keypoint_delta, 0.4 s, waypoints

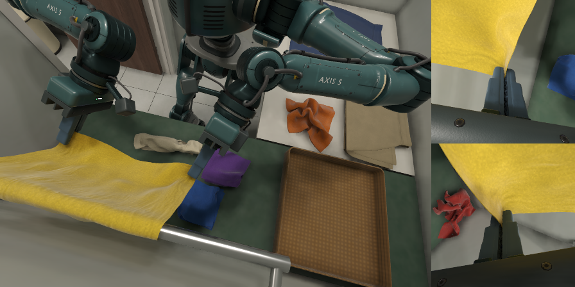R -274 368 150, -55 59 -60, -16 -77 -62, 2. L -21 370 86, -48 61 -63, 17 77 62, 2. Base. Camera 1530, 4 93 36, 100 -5 0

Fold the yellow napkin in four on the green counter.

R490495502514529529514541530 L494495499509528533509540534 B500500500
